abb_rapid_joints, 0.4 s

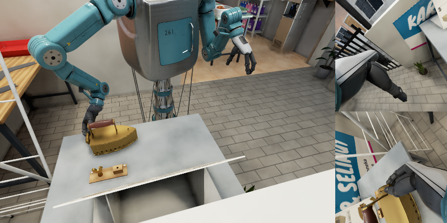R joints 22 73 -119 111 -36 -93 -58, 159 -511 66, 94 -35 -5, -24 -51 -83, 6, tips 15 36 124, 21 59 125, 4 56 125. L joints 13 9 -16 143 0 -115 19, 368 180 241, 0 0 -100, -100 0 0, 96, tips 15 12 123, 21 -106 124, 4 -106 125. Torso joints 422. Base. Camera 780 -547 618, -61 46 -65, 60 80 -1
T_ROB_R: MoveAbsJ [21.9,72.5,-118.9,111.3,-36.2,-92.9,-58.1], vmax, fine, tool0;
T_ROB_R: g_MoveTo 6.0;
T_ROB_R: Set_thumb [15.2,36.4,124.3];
T_ROB_R: Set_index [21.0,58.6,125.5];
T_ROB_R: Set_middle [3.8,56.3,125.0];
T_ROB_L: MoveAbsJ [13.0,8.8,-16.2,143.2,0.2,-114.8,18.5], vmax, fine, tool0;
T_ROB_L: g_MoveTo 96.0;
T_ROB_L: Set_thumb [15.1,12.0,123.1];
T_ROB_L: Set_index [21.2,-105.7,124.2];
T_ROB_L: Set_middle [4.1,-106.2,125.3];
Set_torso [422.0];
Set_base [0.0,0.0,0.0];

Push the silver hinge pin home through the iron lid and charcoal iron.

T_ROB_R: MoveAbsJ [22.1,72.5,-118.7,111.3,-36.1,-92.7,-58.3], vmax, fine, tool0;
T_ROB_R: g_MoveTo 6.1;
T_ROB_R: Set_thumb [15.4,35.2,124.4];
T_ROB_R: Set_index [20.9,59.7,125.6];
T_ROB_R: Set_middle [3.6,57.3,125.0];
T_ROB_L: MoveAbsJ [13.1,8.8,-16.3,143.1,0.2,-114.8,18.5], vmax, fine, tool0;
Set_base [0.1,0.1,0.0];
